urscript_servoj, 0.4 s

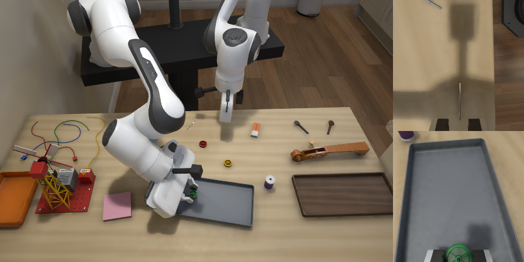R joints 10 70 1 54 60 39 87, 888 -148 34, 36 63 -69, 87 -50 0, 25. L joints 11 36 20 107 -17 39 -69, 608 38 48, -1 -2 -100, -94 34 0, 18. Camera 1274 -222 738, -64 15 -75, 23 97 -1
servoj([0.1795, 1.2189, 0.0136, 0.9437, 1.0505, 0.6776, 1.5177]) # right
rq_move(175) # right
servoj([0.1892, 0.6359, 0.3558, 1.8750, -0.2960, 0.6810, -1.2107]) # left
rq_move(198) # left

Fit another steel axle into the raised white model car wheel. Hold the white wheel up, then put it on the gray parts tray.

servoj([0.1765, 1.2509, 0.0221, 0.9176, 1.0552, 0.6681, 1.5074]) # right
rq_move(255) # right
servoj([0.2063, 0.6500, 0.3392, 1.8736, -0.3198, 0.6702, -1.1946]) # left
